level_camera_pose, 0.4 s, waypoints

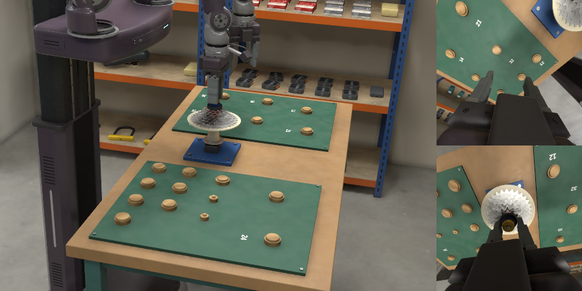R 17 627 1663, 0 100 0, 29 0 96, 34. L 97 596 1887, 1 100 0, -96 1 -26, 67. Base. Camera 793, 2 42 91, 100 -4 0
R504657666500600500529500596034 L524649722501600500404501474067 B500500500

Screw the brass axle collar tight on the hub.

R504657666500600500504500600034 L524649721500600499404500474067
